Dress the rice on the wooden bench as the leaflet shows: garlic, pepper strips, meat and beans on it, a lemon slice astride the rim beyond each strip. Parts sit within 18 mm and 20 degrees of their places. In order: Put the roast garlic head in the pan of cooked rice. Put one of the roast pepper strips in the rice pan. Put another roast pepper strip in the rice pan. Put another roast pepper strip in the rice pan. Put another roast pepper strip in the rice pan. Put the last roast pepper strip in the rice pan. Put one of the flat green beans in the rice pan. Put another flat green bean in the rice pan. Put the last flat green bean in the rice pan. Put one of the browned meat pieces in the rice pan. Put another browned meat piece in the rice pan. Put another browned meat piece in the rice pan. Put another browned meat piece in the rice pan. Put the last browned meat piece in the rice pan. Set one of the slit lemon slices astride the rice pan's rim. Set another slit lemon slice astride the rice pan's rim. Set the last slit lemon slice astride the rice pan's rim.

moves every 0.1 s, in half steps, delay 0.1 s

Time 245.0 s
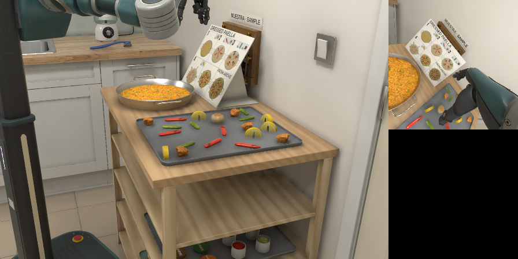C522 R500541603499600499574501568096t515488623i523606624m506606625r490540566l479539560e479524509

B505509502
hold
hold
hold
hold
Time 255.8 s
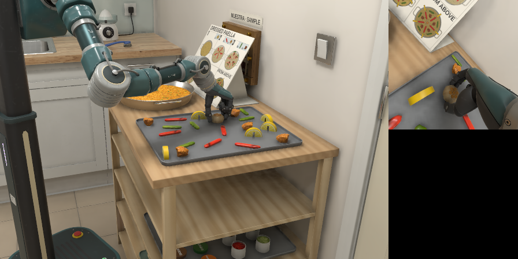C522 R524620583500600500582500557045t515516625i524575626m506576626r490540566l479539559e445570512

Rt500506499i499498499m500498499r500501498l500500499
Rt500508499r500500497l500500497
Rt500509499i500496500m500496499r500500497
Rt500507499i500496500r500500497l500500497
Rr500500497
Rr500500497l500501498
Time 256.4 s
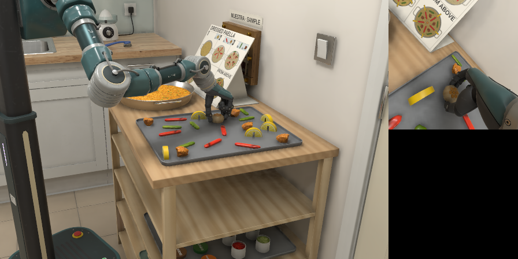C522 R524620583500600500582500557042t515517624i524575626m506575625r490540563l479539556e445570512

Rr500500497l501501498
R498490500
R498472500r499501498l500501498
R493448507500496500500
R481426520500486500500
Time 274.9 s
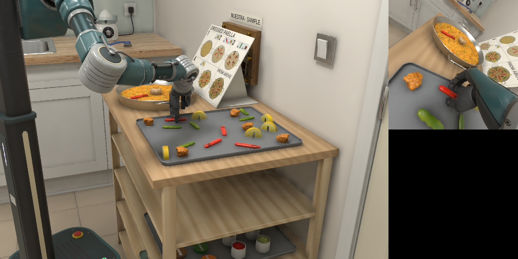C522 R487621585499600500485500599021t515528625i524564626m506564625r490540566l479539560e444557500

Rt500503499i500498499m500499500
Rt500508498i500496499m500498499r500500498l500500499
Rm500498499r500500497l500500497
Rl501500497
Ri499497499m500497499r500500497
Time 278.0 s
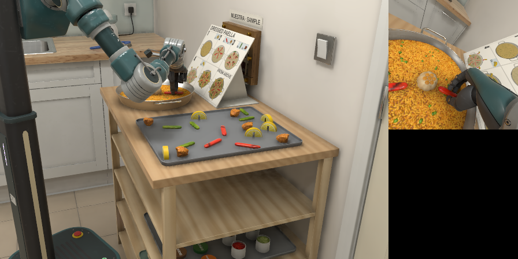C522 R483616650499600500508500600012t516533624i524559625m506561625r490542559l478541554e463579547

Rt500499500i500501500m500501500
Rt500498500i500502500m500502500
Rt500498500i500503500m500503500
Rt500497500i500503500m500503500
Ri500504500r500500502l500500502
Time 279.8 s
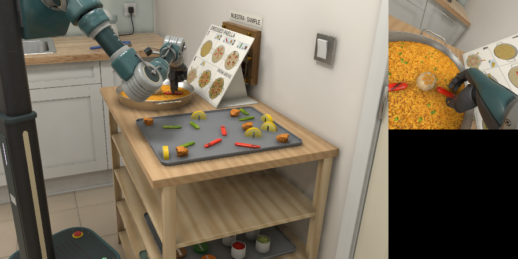C522 R483611649499600500508500600024t515527625i524566625m507567625r490540566l479539559e464577546

R537450424500506500500e511464435
R546476403500506500500
R551494392498506500500
R553500390498506500500
R553502392500506500500
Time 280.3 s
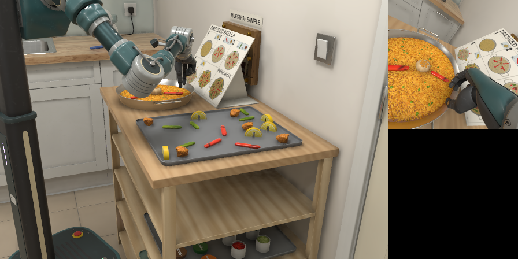C522 R493603630500600500512500599026t515526625i524568625m507568625r490540566l479539559e466568530

R553502392500508500500
R553502392e480442427
R551502394498506500500e476450438
R553502392498506500500e475458448
R553502392498508500500
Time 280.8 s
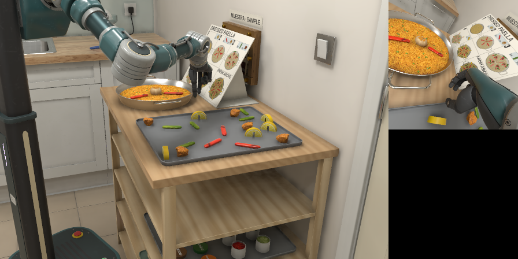C522 R507604603499600500517500598026t515526625i524568625m507568625r490540566l479539559e461554510

R553502392500508500500
R551502392500506500500
R551502392498506500500
R551502392498506500500
R551502392498506500500
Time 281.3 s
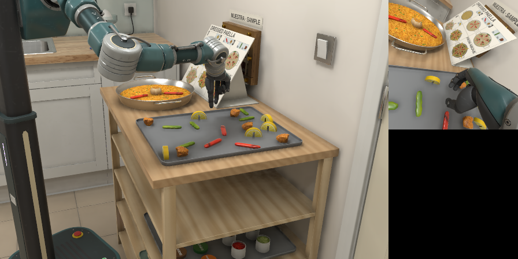C522 R522605573499600500524500597026t515526625i524568625m507568625r490540566l479539559e453550501

R551504392500506500500
R551502392498506500500
R551502394498508500500
R550500398498508500500e523484507
R547500404e531482512
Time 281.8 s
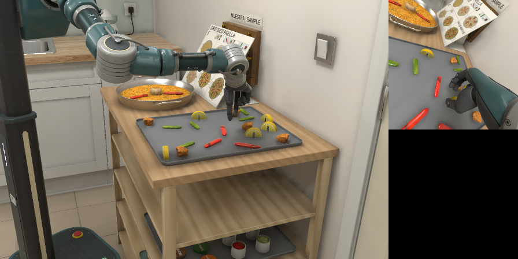C522 R535606549499600500529500596026t515526625i524568625m507568625r490540566l479539559e453550501

R539500421498504498500e531484512
R526500441
R513500467498502500500
hold
hold
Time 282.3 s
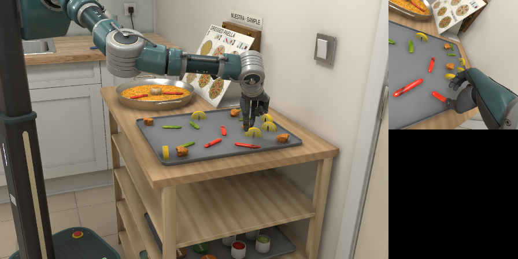C522 R544606531500600500532500595026t515526625i524568625m507568625r490540566l479539559e459547504

hold
hold
hold
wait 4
R496520501
R496542501
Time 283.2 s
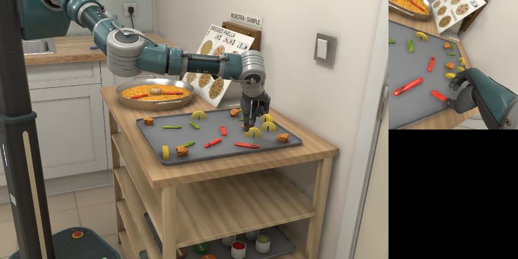C522 R544606531499600499532501595026t515526625i524568625m507568625r490540566l479539559e459547504

R494560501
R496560499t500502500i500498500m500498500
R496550501t500506499r500500499
R496532501t500501500r499500500
Rr499500500
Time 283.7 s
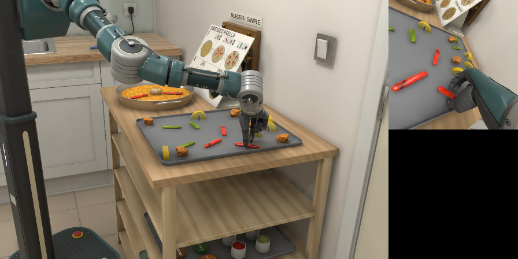C522 R544620531499600499532501595021t515529624i524566625m507566625r490540566l479539559e460553508

Rr500500501
R496498499r501500500
Rt500503500i500497500m500498500
Rt500506500i500495500m500496500
Ri500495500m500496500
Rt500505500i500496500m500495500
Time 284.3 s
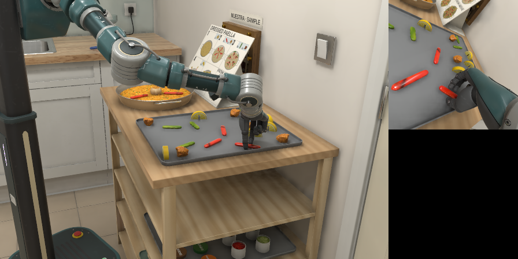C522 R544621531499600499532501595018t515530625i524563625m507564625r490540566l479539559e460554509

Rt500504499m500499500
Rt500506498i499498499m500499499r500500497l500500498
Ri499498499
Rt501507498i499496499m500496499r500500497l501500497
Rr500500497
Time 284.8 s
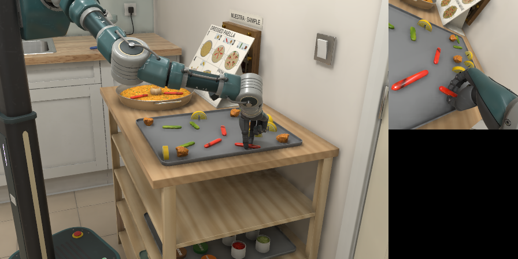C522 R544621531499600499532501595012t515534624i524561625m507562625r491540564l479539558e460554509

Rl500500498
Rr499501497l500501498
hold
R496488501
R496472501
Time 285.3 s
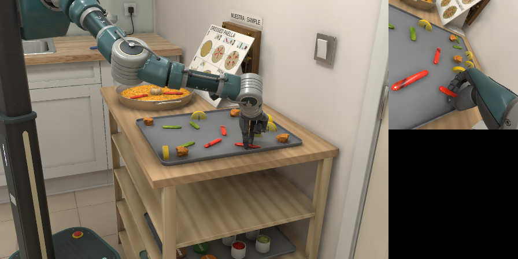C522 R544621531499600499532501595012t515534624i524560626m507561625r490541560l479540554e460554509

R493446509500496500500
R483424524500488500500
R469424550500478500500e493466477
R453444578500470500500
R444470599500468500500
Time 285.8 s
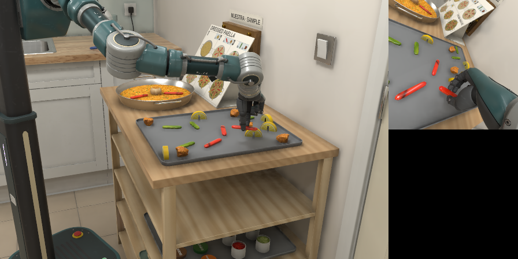C522 R540607537500600499522501597012t515534624i524560626m507561625r490541560l479540554e458548504

R441486607502466500500
R441492607502466500500
R439494607502466502500e513500510
R439496607500468500500
R439494607500468500500
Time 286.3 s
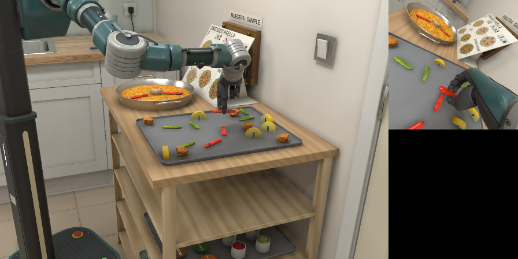C522 R526604564499600499493501600012t515534624i524560626m507561625r490541560l479540554e458548504

R441494607502466500500
R441494607502466500500
R441496607502466500500
R439496607502468500500
R441496607502468500500
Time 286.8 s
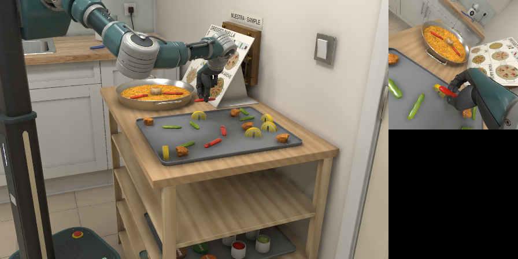C522 R511603590500600499465501594012t515534624i524560626m507561625r490541560l479540554e465550511

R439498607500466500500
R439498607500466500500
R439498607502466500500
R439498607502468500500
R439498607500468500500
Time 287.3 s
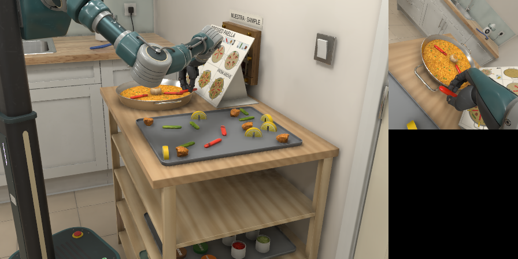C522 R497603617500600499439500580012t515534624i524560626m507561625r490541560l479540554e472561529

R441498607500466500500
R441498607502466502500
R439498607502466502500
R439498605500468500500
R439502605500468500500
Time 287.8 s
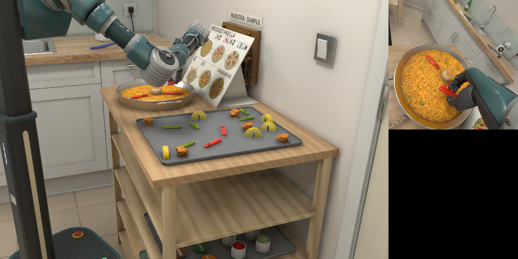C522 R482603644499600499419500559012t515534624i524560626m507561625r490541560l479540554e475569556

R439510605500468500500
R447528592502468500500
R460550569502472498500
R474560539502480500500
R488552516
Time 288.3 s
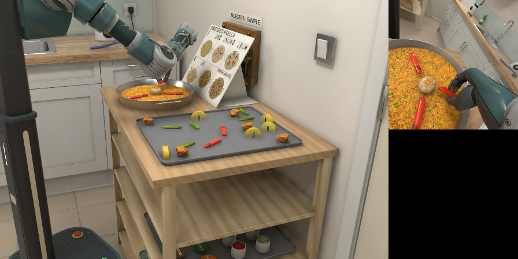C522 R470611666499600499406500534012t515534624i524560626m507561625r490541560l479540554e472570585

R496534501
R496516497t500505499i500496499m499496498r500501499l500500499
Rt500503499i500498499m500498499
Rt500501500i499500500m501500500r500499500l500500501
Rt500499500i500502500m500501500r500499501l500500501
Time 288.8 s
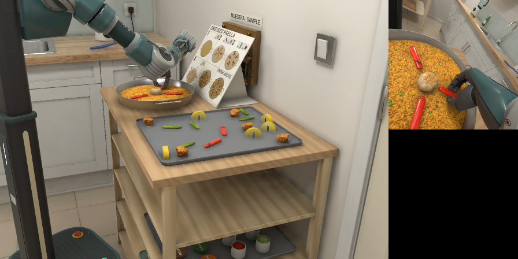C522 R469616667499600500406499533012t515533624i524560625m507560625r490542559l478540554e471572585

Rt500499500i500502500m500502500
Rt500498500i500502500m500503500
Ri500502500m500502500
Ri500502500r500500501l501500501
Ri500501500r500500502l501499502
Rt500498500i500502500m500502500r500501503l501499503
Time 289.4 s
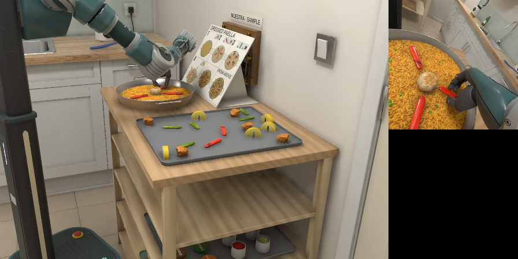C522 R469616667499600500406499534018t515531625i524563626m507564625r490541560l478540555e471572585

Rr500501503
Rr500500502l500500502
Rr500500502l500500502
Rm499500500
Rr500500502
Rr500499501
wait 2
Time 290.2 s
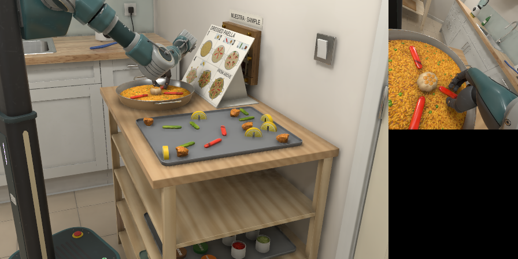C522 R470616667499600500406499534022t515529625i524565626m506566625r490540566l479539559e471572585

hold
hold
R498500500
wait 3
R498478500
R499458496t500497500i500502500m500502500
R511436477500496498500
R523436451498494500500i500502500
R541452421500492500500
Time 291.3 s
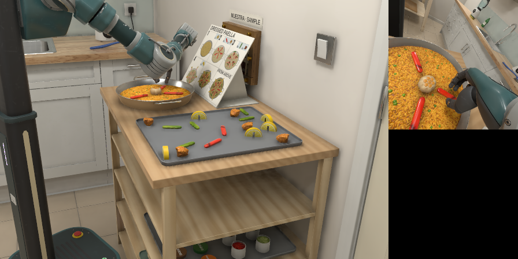C522 R471607664500600500405500532026t514526625i524567626m506567625r490540566l479539559e473570584

R550480402500490500500
R557498393500490500500
R555502394498490500500
R555502394498490500500e523464418
R555502394498490500500e523458418
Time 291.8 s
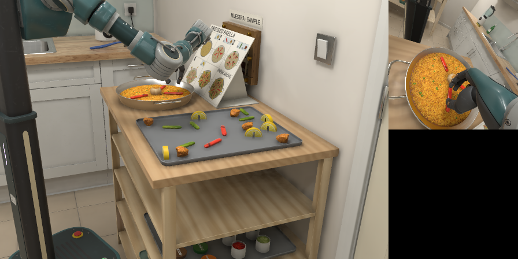C522 R485604639500600500403500524027t514526625i524568626m506568625r490540566l479539559e478566566

R557502393500490500500e516460424
R555504392500490500500e512462429
R555502392498490500500e511454433
R555502394498490500500e508456439
R555502394500490500500
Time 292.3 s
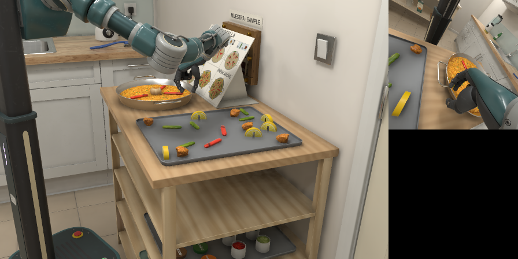C522 R501605610500600500401500515027t514526625i524568626m506568625r490540566l479539559e482554543

R555502394500490500500
R555500392498490500500
R555500394498490500500
R555502394498490500500e504462472
R555504394498490500500e505462478
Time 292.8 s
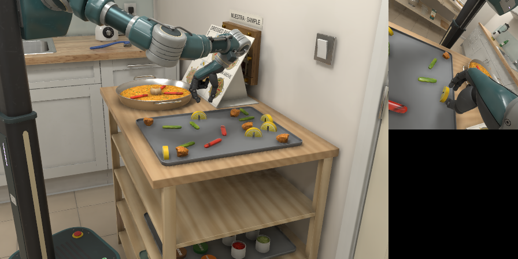C522 R514605586499600500400499507027t514526625i524568626m506568625r490540566l479539559e482548534

R555502396500492498500
R547502406500492498500
R539498423498492500500
R526500445498494500500
R512500471
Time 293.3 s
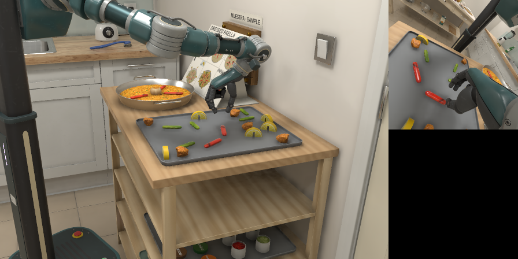C522 R527606563499600499400499500027t514526625i524568626m506568625r490540566l479539559e483541530

hold
hold
hold
hold
R498520500
R498544500
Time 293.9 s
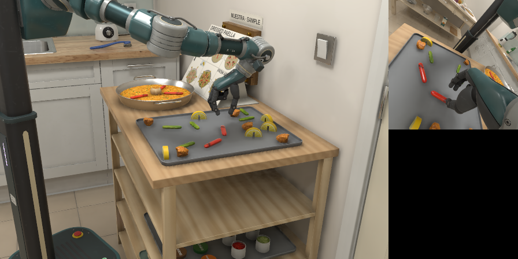C522 R528606560499600499400499500027t514526625i524568626m506568625r490540566l479539559e483541530

R498562500500498498500
R498560500t501502500i500499500
R496548499t501506499i500497499m500498499r500500499l500500499
R494532499t500502500i500498500m500498500r500500501l501500500
R496516499
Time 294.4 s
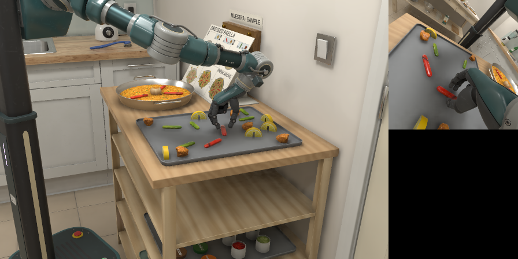C522 R529619560500600499400500499024t515528624i524566625m506567625r490540566l479539559e483547535

Rt500498500r500500501l500500501
hold
Rt500502500i500497500m500498500
Rt500504500i500494500m500495500
Rt500504500
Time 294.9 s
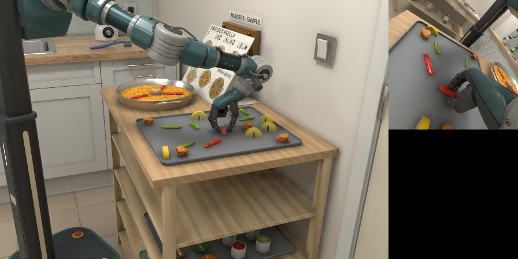C522 R529621560500600499400500499020t515529624i524564626m506565625r490540566l478539560e483548536

Rt500504500i500496500m500495500
Rt500502499i500498499m500499499r500500499
Rt500505499i499497499m500498499r500500497l501500498
Rm500499499
Ri500497499m500498499r500500497l501500497
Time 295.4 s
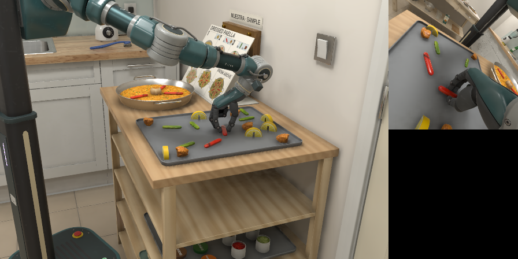C522 R529621560500600499400500499013t515532624i523560625m506561625r490540565l479539559e483548536

Rt501505499r500500497
Rm500497499r500500497l500500498
Rl500500498
hold
R496488499m500498500r500501498l500501498
R496472499
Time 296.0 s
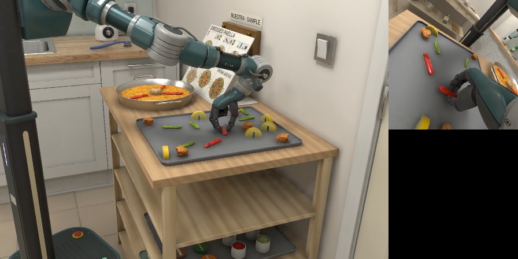C522 R529621560500600499400500499012t515532624i524559625m506560625r490540561l479539555e483547536

R491446505
R484422516500496500500
R467422538500494500500
R445444565500490500500e498482482
R428472585500490500500e499496494
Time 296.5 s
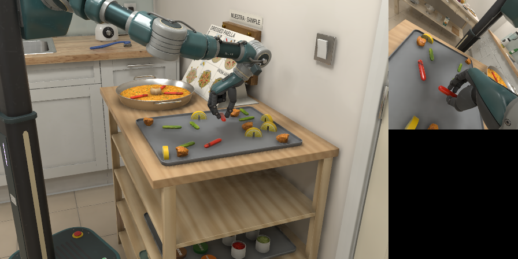C522 R526608563501600499400501497012t515532624i524559625m506560625r490541559l479540554e482542530

R423486592500490500500e499510506
R423492594502490500500e502518516
R423494594502490502500e507514525
R421494594502490502500e512510532
R423494592500490500500e511516540
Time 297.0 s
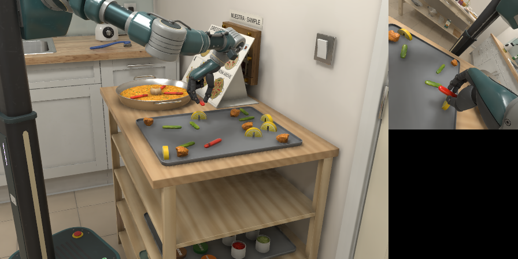C522 R508604586501600499401500488012t515532624i524559625m506560625r490541559l479540554e482544531

R421496592500490500500e508526547
R423496592500490500500e511522554
R422498594502490500500e514516560
R423498594502488500500e511518566
R423500592502488500500
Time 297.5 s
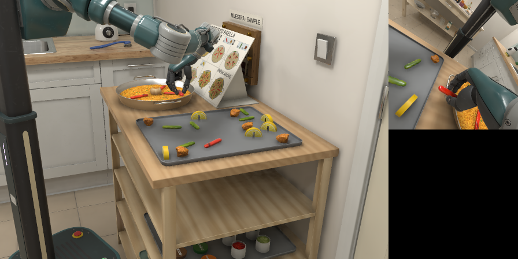C522 R489603609501600499402501479012t515532624i524559625m506560625r490541559l479540554e485548543

R423506592500490500500
R433526578500492500500
R452552554500492500500
R474564529
R488556511
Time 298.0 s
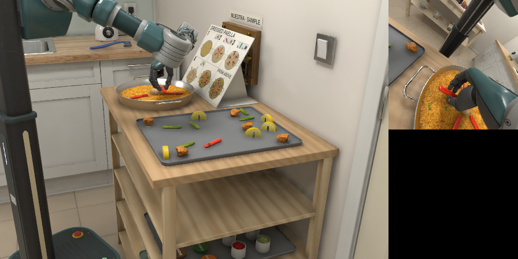C522 R472608629501600499405501470012t515532624i524559625m506560625r490541559l479540554e484556561

R496534501502498500500
R498514498
Rt500503499i500499500m500499499
R498500502t499500500i500499500m500499500
Rt500499500i500501500m500501500
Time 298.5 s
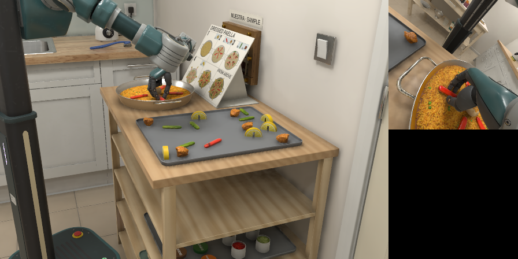C522 R471616630500600500405500469013t515532624i524560625m506560625r490541559l479540554e483559563

Rt500498500i500502500m500502500
R498498500t500498500i500503500m500503500
Rt500497500i500503500m500503500
Ri500503500m500503500r500500502l500500502
Rr500498503
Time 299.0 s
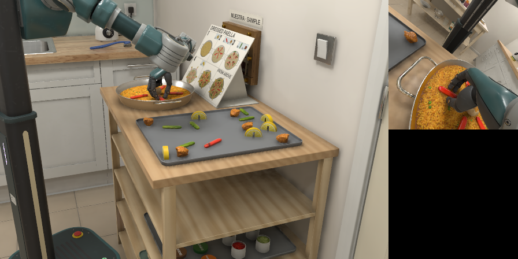C522 R471616630500600500405500469019t515529624i524563625m506563625r490541559l479540554e483559563

Rr500498503
Rr500500502l500500502
Ri499501500r500500502
Rl500500502
Rr500500502
Rr499501502l501499502
hold
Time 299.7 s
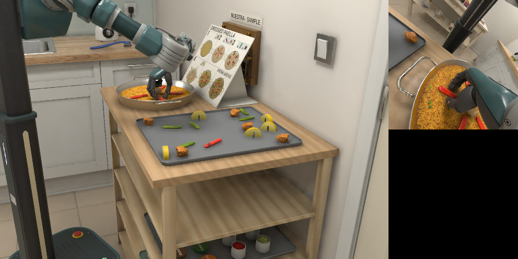C522 R471616631500600500405500469022t515528624i523565625m506565625r491539564l478540558e483559563

R498496500
R498480500
R499458496500502500500t500498500i500502500m500503500
R509440479500510500500
R521434452500520500500m500502500
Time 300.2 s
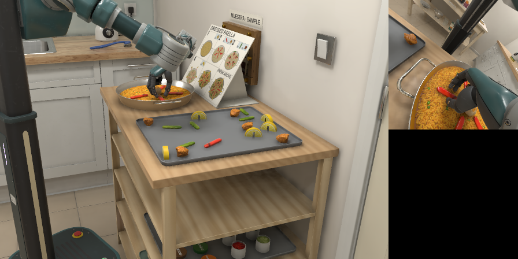C522 R471613630500600500405500469023t515528624i523566625m506566625r490540566l479539559e483558563

R535454424500528500500
R544480403500532500500e501454391
R549498392498534500500
R551500392498534500500
R549502394500532500500
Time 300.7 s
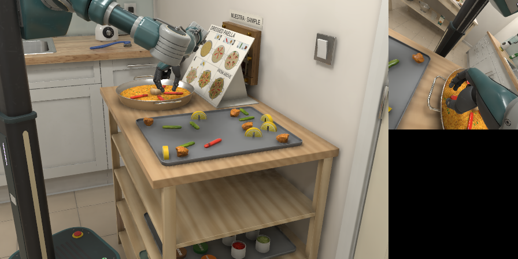C522 R481603611501600500400500492026t515526624i523567625m506568625r490540566l479539559e484548541

R549502394500532500500
R549504392500532500500
R549504392498534500500
R551502392500534500500
R551502394500532500500
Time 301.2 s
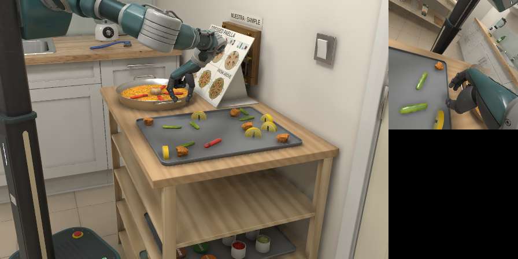C522 R494605585500600499402500520026t515526624i523567625m506568625r490540566l479539559e478534518

R549502394500532498500
R549502394498532500500
R549502392498532500500
R549502394500532500500
R546502397500532498500
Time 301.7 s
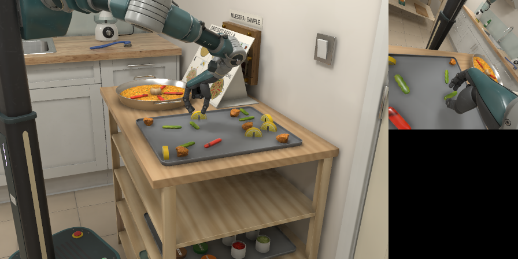C522 R507605558500600499412500547026t515526624i523567625m506568625r490540566l479539559e473521508

R543502405500530498500
R535500422500524500500
R522500442500516500500
R510500471498508500500
hold
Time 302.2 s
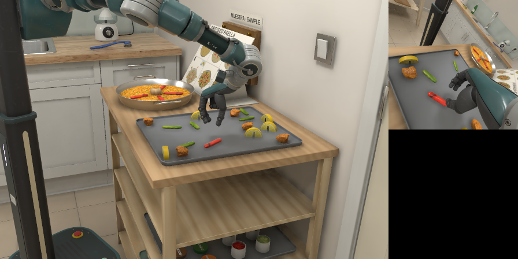C522 R518606536500600500425500566026t515526624i523567625m506568625r490540566l479539559e471517506

hold
R496498501
hold
hold
R496522499
